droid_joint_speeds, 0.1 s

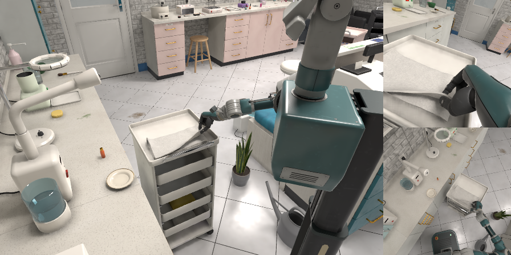R joints -37 58 14 115 18 -38 84, 432 -411 866, 36 25 -90, 74 -66 11, 0, tips 16 37 123, 17 52 124, 7 45 63, -10 43 56, -22 42 51. Torso joints 754. Camera 150 605 1610, 26 -78 -57, -95 -30 -1

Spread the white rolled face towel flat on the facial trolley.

[-0.03, 0.02, 0.05, 0.04, 0.03, -0.03, 0.00, 1.00, 0.000, 0.000, 0.000, 0.000, 0.000, 0.000, 0.000, 0.000, 0.000, 0.000, 0.000, 0.000, 0.000, 0.000, 0.000, 0.000]
